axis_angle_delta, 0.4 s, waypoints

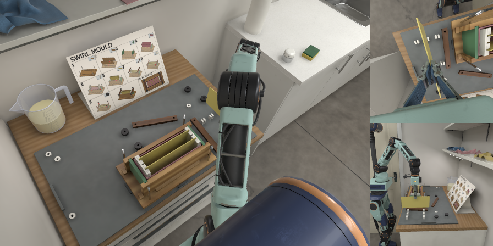R 424 -402 189, 0 3 -100, -2 100 3, 2. Base. Camera -1 222 1052, 42 -39 -82, -60 -80 8

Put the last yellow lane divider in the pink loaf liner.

position: -0.4 6.0 7.0; rotation: -0.01 0.01 1.00 17.1; gripper: 0.0
base: 0.0 0.0 0.0
